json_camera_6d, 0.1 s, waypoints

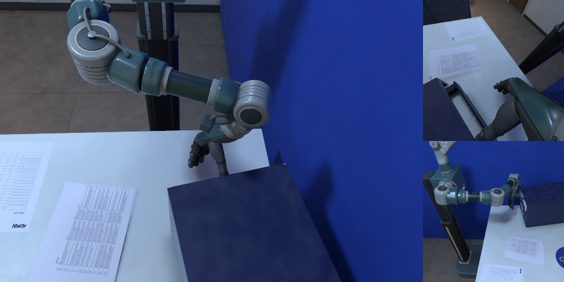R -8 74 792, -5 91 41, -66 -34 68, 96, tips 18 -16 122, 21 106 124, 4 106 125, -13 107 122, -28 104 102. Camera 885, 6 -60 -80
{"arm": {"position": [-0.008, 0.074, 0.792], "rotation": [-0.753, 0.234, -0.615, -0.656, -0.335, 0.676], "gripper": 0.096, "thumb": [0.018, -0.016, 0.122], "index": [0.021, 0.106, 0.124], "middle": [0.004, 0.106, 0.125], "ring": [-0.013, 0.107, 0.122], "little": [-0.028, 0.104, 0.102]}}

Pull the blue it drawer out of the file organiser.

{"arm": {"position": [-0.016, 0.042, 0.806], "rotation": [-0.738, 0.315, -0.597, -0.671, -0.444, 0.594], "gripper": 0.091, "thumb": [0.013, -0.008, 0.124], "index": [0.021, 0.106, 0.124], "middle": [0.004, 0.106, 0.125], "ring": [-0.013, 0.107, 0.122], "little": [-0.028, 0.104, 0.102]}}
